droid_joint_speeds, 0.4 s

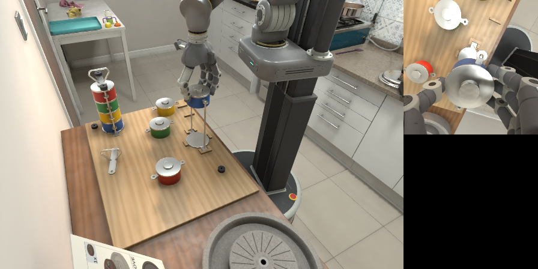R joints -95 35 -81 134 30 60 115, 388 157 247, -2 -1 -100, -85 -52 2, 77, tips 0 -53 176, 30 36 178, 0 47 178, -30 37 178. Torso joints 855. Base. Camera 569 918 701, -19 -74 -64, -97 24 1

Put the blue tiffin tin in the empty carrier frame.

[0.21, 0.09, 0.27, 0.04, 0.27, -0.16, -0.11, 0.59, 0.000, 0.000, 0.000, 0.000, 0.000, 0.000, 0.000, 0.000, 0.000, 0.000, 0.000, 0.000, 0.000, 0.000, 0.000, 0.000]
